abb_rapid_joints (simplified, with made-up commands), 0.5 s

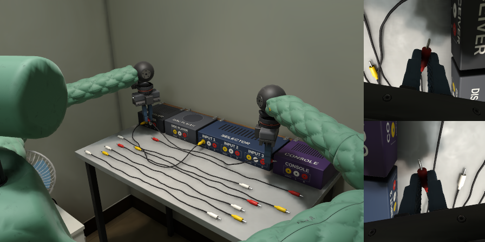R joints 93 20 -89 86 -88 92 -52, 833 56 865, 1 0 -100, -88 -48 -1, 11. L joints 78 73 -69 93 87 -99 97, 749 630 865, 0 0 -100, 98 -21 0, 11. Torso joints 476. Base. Camera 17 -521 1431, 57 72 -40, 77 -64 -5
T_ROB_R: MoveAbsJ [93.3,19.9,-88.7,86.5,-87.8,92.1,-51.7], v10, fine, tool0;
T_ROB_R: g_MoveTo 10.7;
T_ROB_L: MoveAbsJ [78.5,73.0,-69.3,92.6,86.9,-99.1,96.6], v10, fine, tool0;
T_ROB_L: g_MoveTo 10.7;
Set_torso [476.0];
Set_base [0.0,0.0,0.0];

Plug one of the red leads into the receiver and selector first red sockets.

T_ROB_R: MoveAbsJ [93.6,12.5,-87.6,83.7,-87.4,92.7,-69.2], v200, fine, tool0;
T_ROB_R: g_MoveTo 0.0;
T_ROB_L: MoveAbsJ [78.5,74.1,-68.2,93.5,87.4,-100.3,74.5], v40, fine, tool0;
T_ROB_L: g_MoveTo 0.0;
